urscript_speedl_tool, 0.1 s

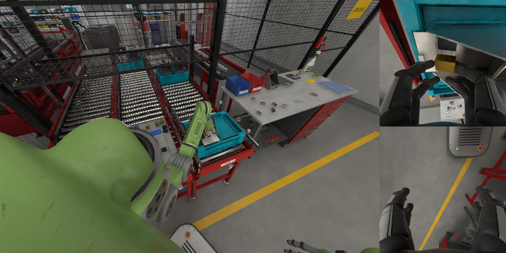R 433 667 -46, 0 100 0, -73 0 68, 126, tips 18 -74 147, 18 74 147, -18 74 147, -18 -74 147. L 134 645 579, 26 94 22, -36 -12 93, 31, tips 18 24 146, 18 -24 146, -18 -13 145, -18 13 145. Base. Head 43 46. Camera 838, 0 72 70, 100 0 0

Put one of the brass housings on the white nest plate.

speedl(in_tool([0.000, 0.000, 0.000, 0.00, 0.00, 0.00]), a=5) # right
rq_move(0) # right
set_thumb([0.000, 0.000, 0.000]) # right
set_index([0.000, 0.000, 0.000]) # right
set_middle([0.000, 0.000, 0.000]) # right
set_ring([0.000, 0.000, 0.000]) # right
speedl(in_tool([0.000, 0.000, 0.000, 0.00, 0.00, 0.00]), a=5) # left
rq_move(221) # left
set_thumb([0.000, 0.000, 0.000]) # left
set_index([0.000, 0.000, 0.000]) # left
set_middle([0.000, 0.000, 0.000]) # left
set_ring([0.000, 0.000, 0.000]) # left
set_base([0.000, 0.000, 0.00])
set_head([0.00, 0.00])
